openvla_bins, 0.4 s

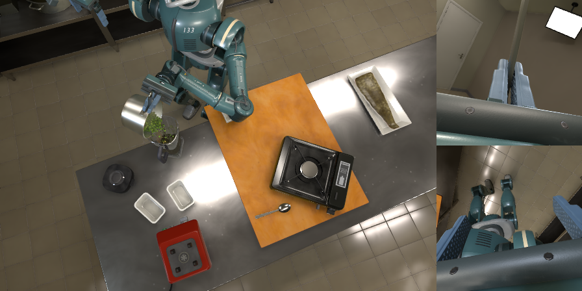R -459 -472 1008, 0 27 96, -86 -49 14, 110. L -224 -120 888, -24 73 -64, -89 -43 -16, 6. Camera 1343, 1 -28 -96

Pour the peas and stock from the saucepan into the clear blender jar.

128 128 128 128 128 128 255 148 138 131 140 105 137 1
